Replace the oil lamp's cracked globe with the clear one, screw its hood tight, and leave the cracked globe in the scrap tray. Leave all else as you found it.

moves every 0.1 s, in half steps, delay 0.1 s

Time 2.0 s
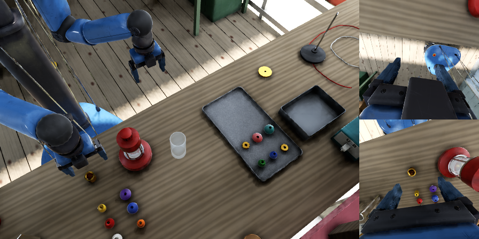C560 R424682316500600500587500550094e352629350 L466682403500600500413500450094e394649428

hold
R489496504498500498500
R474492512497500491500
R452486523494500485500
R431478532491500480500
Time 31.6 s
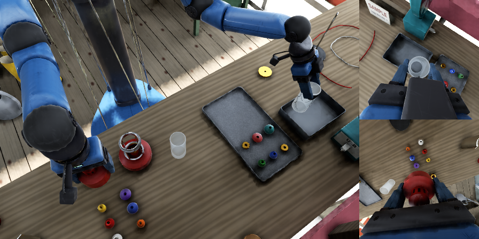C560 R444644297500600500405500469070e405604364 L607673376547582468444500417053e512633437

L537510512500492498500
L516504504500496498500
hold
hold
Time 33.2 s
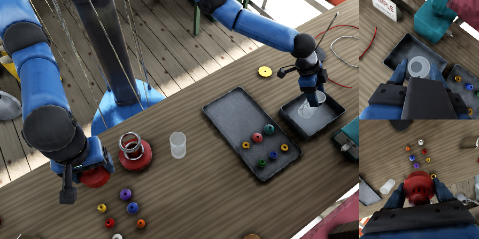C560 R444644297500600500405500469070e405604364 L617689379550582472451500413067e520626435

hold
hold
hold
L487478508
L472456514500500500508
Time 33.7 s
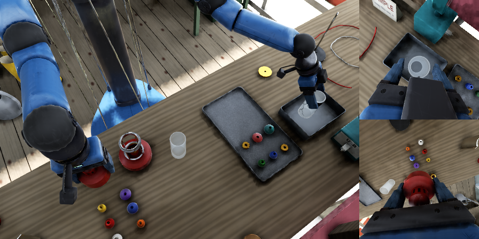C560 R444644297500600500405500469070e405604364 L617688379549582472451500413076e520626435

L450448511500504500500
L429446500502510502500
L408456482504516503500
L394468468504520503500
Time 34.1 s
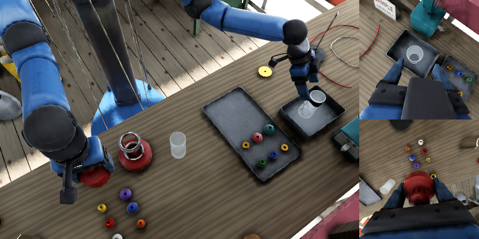C560 R444644297500600500405500469070e405604364 L604677380548583470446500416084e510634439

L389478461504522503500
L389480461504524503500
L389482461505524505500
L387486461505524505500
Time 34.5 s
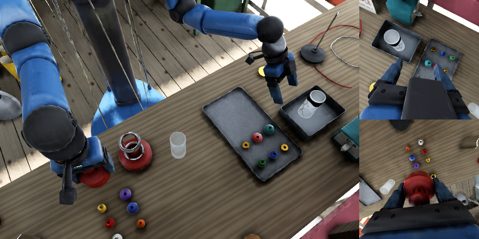C560 R444644297500600500405500469070e405604364 L580671372541584465433502426084e497641441

L385490461504524503500
L384494463503524505500
L384496463503524505500
L385500461504526503500
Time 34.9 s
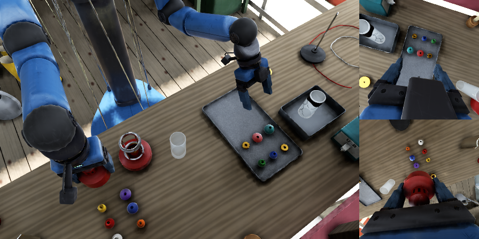C560 R444644297500600500405500469070e405604364 L555669364532586461421502439084e487644443

L385506461504526503500
L385510461503524505500
L384512463503524505500
L386516463503524505500
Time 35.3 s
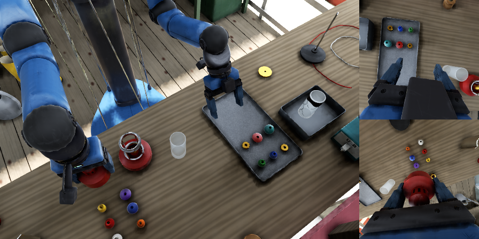C560 R444644297500600500405500469070e405604364 L529671355523588459411502455084e479646445

L386520463503524505500
L388522465503524505500
L398522469504522503500
L409520470504520503500
